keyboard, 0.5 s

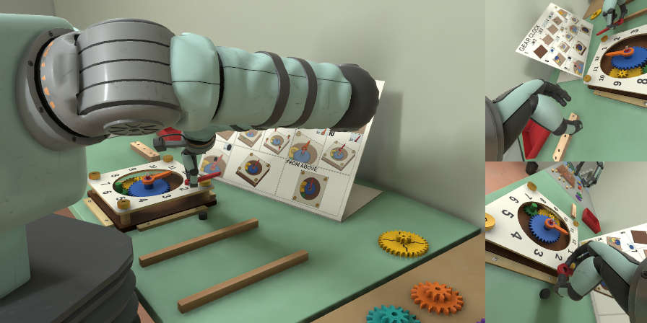R -114 391 898, 0 100 -1, -23 1 97, 9, tips 14 24 90, 15 53 92, 6 38 54. L -323 309 1160, 1 100 0, -99 1 -11, 40, tips 13 -13 104, 20 -66 105, 5 -65 105. Base. Camera 461, -1 36 93, 100 2 0

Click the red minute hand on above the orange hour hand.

R> a84 r11 w65 e12 x4 thumb 0 -1 0 index 1 0 -1 L> a1 x1
